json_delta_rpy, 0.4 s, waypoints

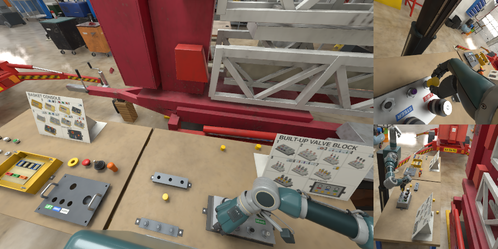R 183 -126 126, 0 2 -100, -64 77 1, 19, tips 14 29 124, 24 63 125, 5 64 125, -10 42 56, -22 41 51. Base. Camera 128 10 732, 64 13 -75, 19 -98 0

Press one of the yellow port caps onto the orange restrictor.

{"arm": {"position": {"x": 0.7, "y": 0.5, "z": -18.9}, "rotation": {"roll": 0.0, "pitch": -0.1, "yaw": 0.0}, "grip": 0.05, "thumb": {"thumb_x": 1.8, "thumb_y": 20.0, "thumb_z": -6.1}, "index": {"index_x": -1.8, "index_y": -11.3, "index_z": -3.7}, "middle": {"middle_x": -0.1, "middle_y": -9.1, "middle_z": -3.4}, "ring": {"ring_x": -0.5, "ring_y": -0.5, "ring_z": 0.6}, "little": {"little_x": 0.4, "little_y": 0.0, "little_z": 0.0}}, "base": {"forward": 0.1, "left": 0.0, "turn_left": 0.0}}
